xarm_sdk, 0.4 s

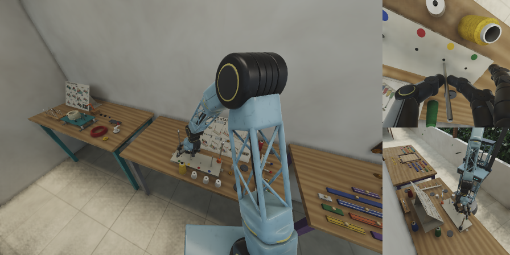R 638 232 86, 22 9 -97, -5 100 8, 2, tips 0 -15 175, 30 95 176, 0 10 178, -30 95 176. Base. Camera 26 206 828, 77 3 -64, 3 -100 0
arm.set_servo_cartesian([637.7, 231.9, 85.7, 175.5, 13.1, -178.0])
arm.set_gripper_position(10)
arm.move_thumb(0.0, -14.7, 175.2)
arm.move_index(30.3, 95.3, 176.3)
arm.move_middle(0.0, 10.5, 177.6)
arm.move_ring(-30.3, 94.7, 176.5)
base.move(0.0, 0.0, 0.0)

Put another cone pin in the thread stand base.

arm.set_servo_cartesian([630.8, 231.0, 79.6, 175.5, 13.1, -177.9])
arm.set_gripper_position(0)
arm.move_thumb(0.0, -0.7, 169.2)
arm.move_index(30.3, 96.1, 175.6)
arm.move_middle(0.0, -11.4, 166.5)
arm.move_ring(-30.3, 94.4, 176.6)
